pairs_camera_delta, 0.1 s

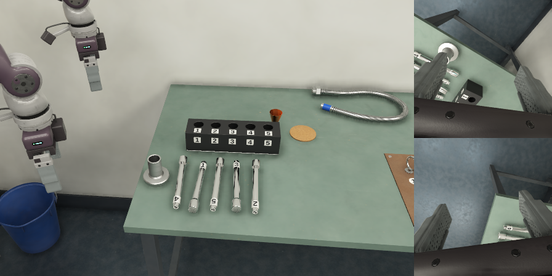R -324 66 805, 2 78 62, -30 -59 75, 94. L -304 -165 1032, 2 78 62, -30 -59 75, 94. Base. Camera 812, -2 -79 -62

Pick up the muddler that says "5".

R: position x=+1 y=-2 z=+2 rotation rx=-0.2 ry=-0.1 rz=+0.0 | L: position x=+0 y=-1 z=+3 rotation rx=-0.2 ry=-0.1 rz=+0.0 | base forward=+25 left=+32 turn_left=-2.5
